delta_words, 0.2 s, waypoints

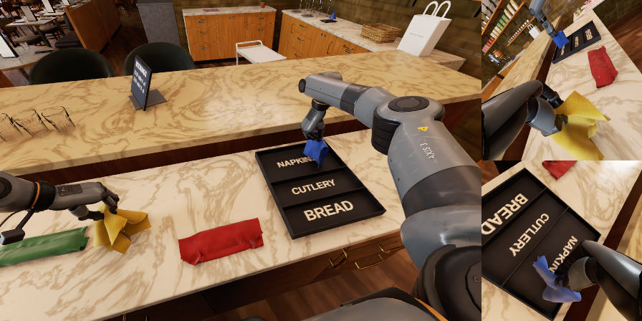R 320 500 619, 55 82 14, -79 57 -22, 0, tips 16 40 124, 24 53 126, 6 52 125, -13 48 121. L -369 481 260, 1 100 2, -74 2 -67, 0, tips 18 -43 121, 24 -57 124, 6 -58 124, -13 -54 121. Base. Head -14 46. Camera 644, 0 72 70, 100 0 0

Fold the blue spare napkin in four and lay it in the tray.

R left 3 down 5 near 1t505532485i498479491m500490495r500501500 L right 0t503481491i499513495m500507497r500500500 B500500500
